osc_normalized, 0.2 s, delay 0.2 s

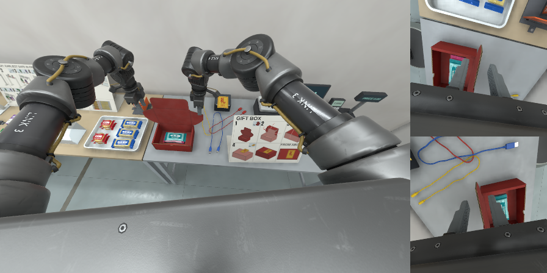R 628 -26 235, 0 1 -100, -99 17 0, 35. L 681 292 235, 0 -1 -100, 99 -16 0, 35. Base. Camera 118 -6 797, 52 -5 -86, -9 -100 0

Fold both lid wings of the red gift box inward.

[0.005, 0.005, -0.107, 0.000, 0.000, 0.000, 0.36, 0.004, 0.000, -0.104, 0.000, 0.000, 0.000, 0.36, 0.000, 0.000, 0.000]
